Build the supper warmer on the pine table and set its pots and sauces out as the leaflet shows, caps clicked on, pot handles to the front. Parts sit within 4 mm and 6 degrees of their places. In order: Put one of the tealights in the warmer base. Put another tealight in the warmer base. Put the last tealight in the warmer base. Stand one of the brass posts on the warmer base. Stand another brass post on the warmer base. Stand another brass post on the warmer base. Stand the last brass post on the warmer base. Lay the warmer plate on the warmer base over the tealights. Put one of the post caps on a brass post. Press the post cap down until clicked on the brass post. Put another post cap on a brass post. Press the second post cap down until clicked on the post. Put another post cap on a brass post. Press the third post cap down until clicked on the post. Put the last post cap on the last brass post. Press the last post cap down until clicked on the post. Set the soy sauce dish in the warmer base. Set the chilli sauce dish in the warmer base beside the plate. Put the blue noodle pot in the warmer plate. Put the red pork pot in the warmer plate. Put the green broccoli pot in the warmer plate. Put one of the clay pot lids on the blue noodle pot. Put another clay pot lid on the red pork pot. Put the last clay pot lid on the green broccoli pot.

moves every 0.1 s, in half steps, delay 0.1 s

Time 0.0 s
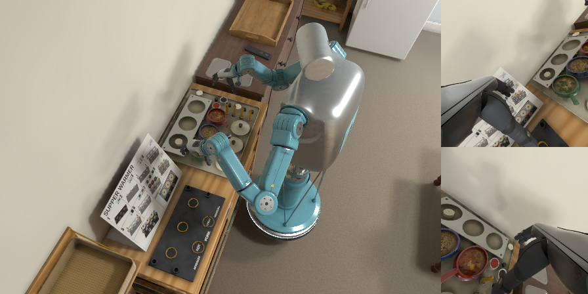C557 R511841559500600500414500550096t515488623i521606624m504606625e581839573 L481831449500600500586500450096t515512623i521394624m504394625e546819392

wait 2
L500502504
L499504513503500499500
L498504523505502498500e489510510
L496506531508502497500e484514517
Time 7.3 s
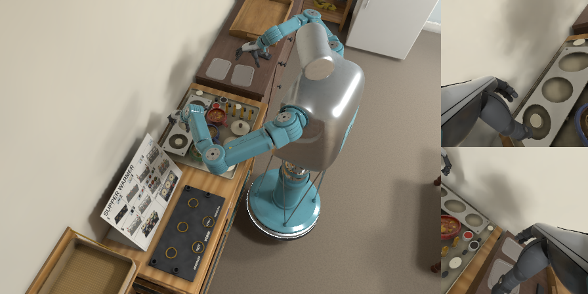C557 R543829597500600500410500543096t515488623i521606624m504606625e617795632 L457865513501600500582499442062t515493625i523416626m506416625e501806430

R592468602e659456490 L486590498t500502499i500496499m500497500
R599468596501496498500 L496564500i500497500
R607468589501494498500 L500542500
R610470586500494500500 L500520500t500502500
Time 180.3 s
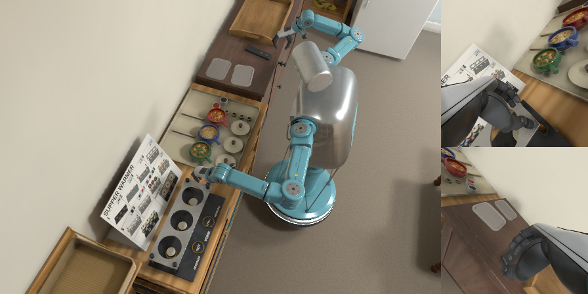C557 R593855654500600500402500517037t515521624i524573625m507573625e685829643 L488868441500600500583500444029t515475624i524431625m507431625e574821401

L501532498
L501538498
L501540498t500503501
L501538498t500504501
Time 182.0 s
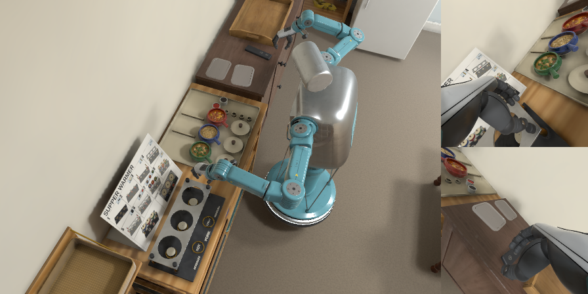C557 R593855654500600500402500517037t515521624i524573625m507573625e685829643 L488864443500600500583500444044t515482624i524424625m507423625e573820401

L517506602
L522510625
L525512637
L525510642
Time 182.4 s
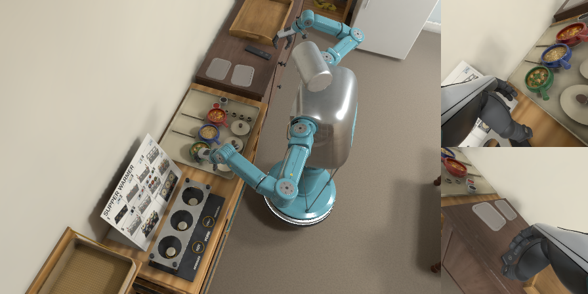C557 R593855654500600500402500517037t515521624i524573625m507573625e685829643 L492865465500600500583500444071t515496624i524410625m507410625e567822403

L525512642
L527512642e405526562
L527512642e400522577
L525510642e402522593
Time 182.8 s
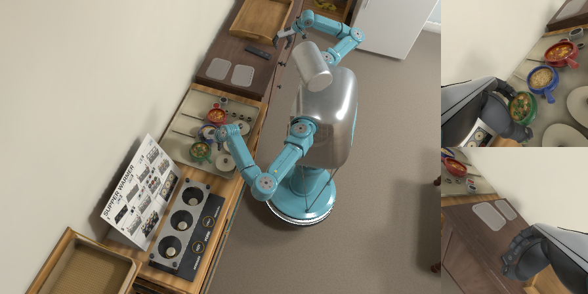C557 R593855654500600500402500517037t515521624i524573625m507573625e685829643 L497868495500600500583500444072t515497624i524410625m507410625e549828413

L525512642e407526607
L526510640e416522620
L526512640e427520629
L527512642e441516638
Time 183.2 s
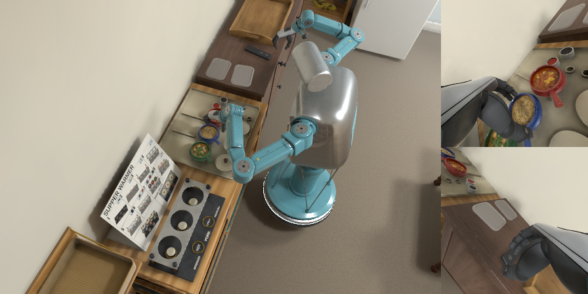C557 R593855654500600500402500517037t515521624i524573625m507573625e685830643 L502870524500600500583500444072t515497624i524410625m507410625e529832435

L527512642e456512643
L527510642e471510643
L525512642e486508644
L525514642e499506641
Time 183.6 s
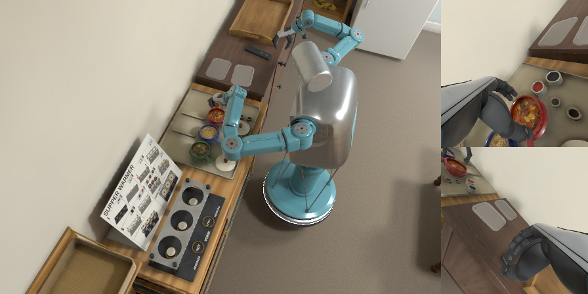C557 R593855654500600500402500517037t515521624i524573625m507573625e685829643 L507872554501600500583499444072t515497624i524410625m507410625e519835464

L525518633e511506629
L522528614e520510609
L517536583
L508540545
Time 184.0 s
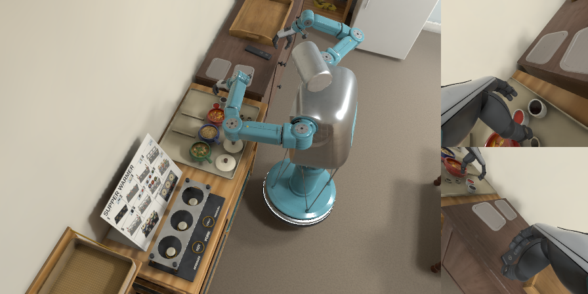C557 R593855654500600500402500517037t515521624i524573625m507573625e685829643 L511876578501600499583499444072t515497624i524410625m507410625e521836491

L502534519
L500518504
hold
L498500499
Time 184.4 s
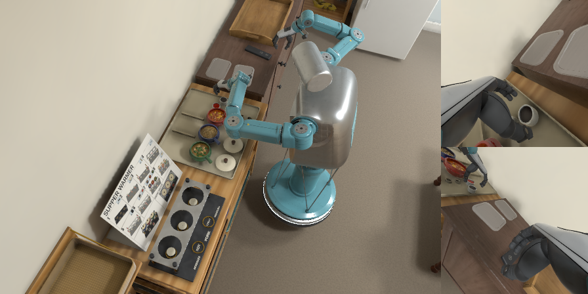C557 R593855654500600500402500517037t515521624i524573625m507573625e685829643 L512882584500600500583500444072t515497624i524410625m507410625e523839497

hold
Lt500497500i500503500m500502500
L500504500t500494500i500506500m500505500
L498510499
L498520499t500495500i500506500m500505500
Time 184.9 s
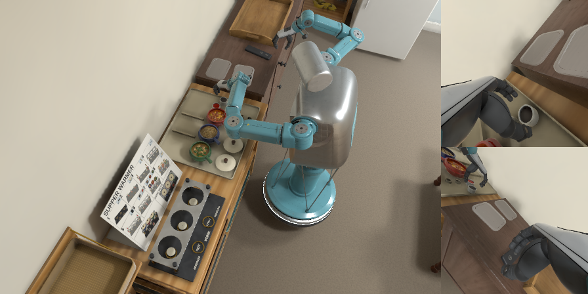C557 R593855654500600500402500517037t515521624i524573625m507573625e685829643 L512883584500600500583500443065t515493624i524414625m507413625e523840497

L500530500t500495500i500506500m500505500
L500536500t500495500i500505500m500505500
L500534500t500496500i500505500m500505500
L500526500t500496500i500505500m500505500
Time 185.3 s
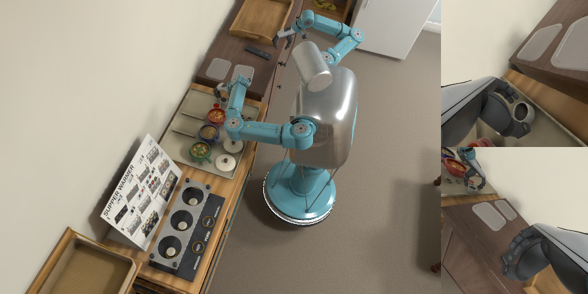C557 R593855654500600500402500517037t515521624i524573625m507573625e685829643 L512889584500600500582500443053t515488624i524421625m507419625e523843497

L500516500t500496500i500505500m500505500
L500508500t500496500i500505500m500505500
Lt500496500i500505500m500505500
Lt500496500i500505500m500505500
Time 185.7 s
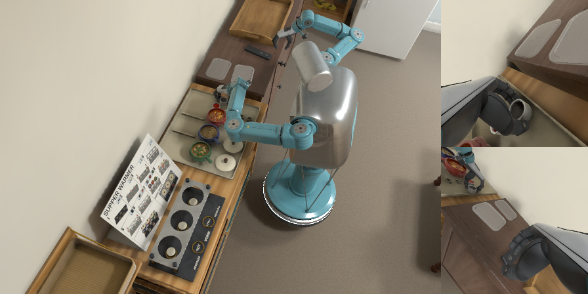C557 R593855654500600500402500517037t515521624i524573625m507573625e685829643 L512892584500600500583500444043t515483624i524426625m506425625e524845496

Lt500496500i499500500m500505500
Lt500501500i500499500m500505500
Lt500496500i500502500m500501500
Lt500491499i500505499m500503499
Lm500501499
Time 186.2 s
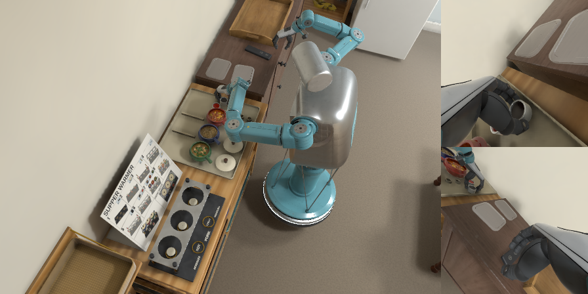C557 R593855654500600500402500517037t515521624i524573625m507573625e685829643 L512892584500600500583500444041t515483625i524427625m506429626e524845496

Lm500503498
Lt501491498i499504499
Lt501490498i499506499m500505499
hold
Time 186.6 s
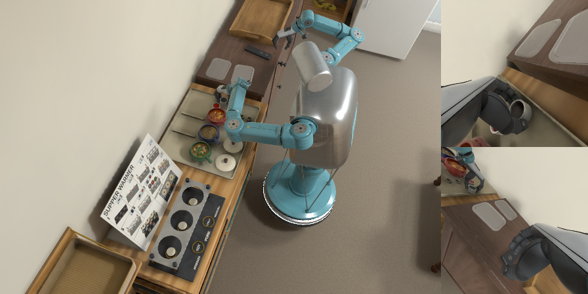C557 R593855654500600500402500517037t515521624i524573625m507573625e685829643 L512892584500600500583500444038t515481624i524428625m507428625e524845496

hold
L500486500t501489499
L500470500
L501448498i499506499m500505498e491468500
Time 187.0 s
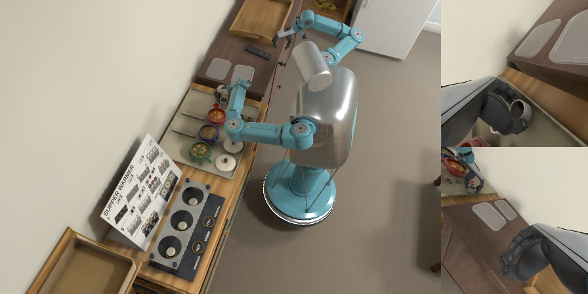C557 R593855654500600500402500517037t515521624i524573625m507573625e685829643 L512891584500600500583500444038t515481624i524429625m507428625e524845496

L500432491500498500500t501488498e489458495
L496418472500492500500
L492416446500484500500
L487430419500478500500i499507499m500506499
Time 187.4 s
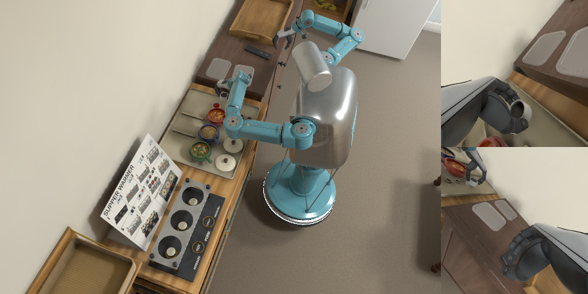C557 R593855654500600500402500517037t515521624i524573625m507573625e685829643 L512878581500600500584500445038t515481625i524429625m507428625e522837495

L485446403498476499500t502487498
L483462393498474499500e486482421
L483474389498474499500e490486416
L483484384498474499500e495492410
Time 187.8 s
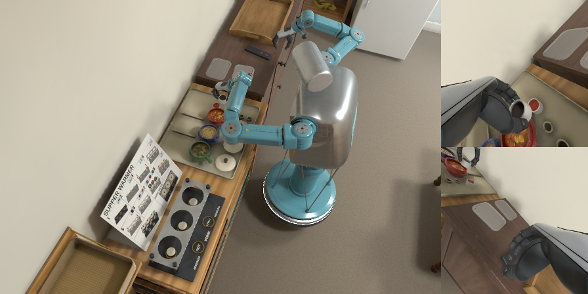C557 R593855654500600500402500517037t515521624i524573625m507573625e685829643 L509866562500600501592500460038t516481625i524429625m507429625e519832481

L483488384498474499500e503496409
L483488384498472499500e509494409
L483488384498472499500e514482403
L483490384498474499500e522472400
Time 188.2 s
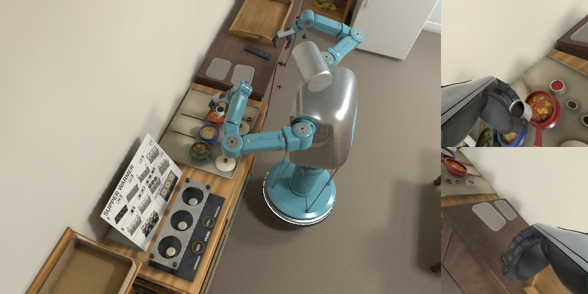C557 R593855654500600500402500517037t515521624i524573625m507573625e685829643 L506862539500600501597500478038t516481625i524429625m507429625e519831462

L483490384498474499500e529476403
L483488384498474499500e537488407
L483488384500474500500t500486497e545492408
L483488384498474499500e550492411
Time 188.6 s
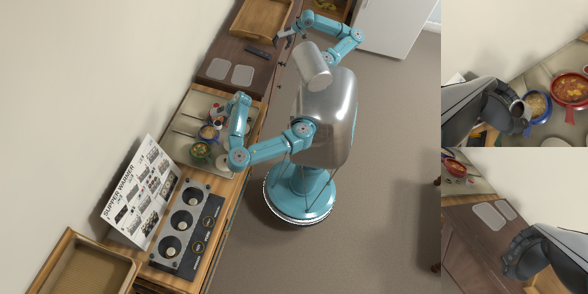C557 R593855654500600500402500517037t515521624i524573625m507573625e685829643 L503860515500600500600500496038t516481625i524429625m507429625e525827442

L482488386498472499500e555492415
L484488387498474499500e560492422
L484488387500474500500e567490427
L484488387500474500500
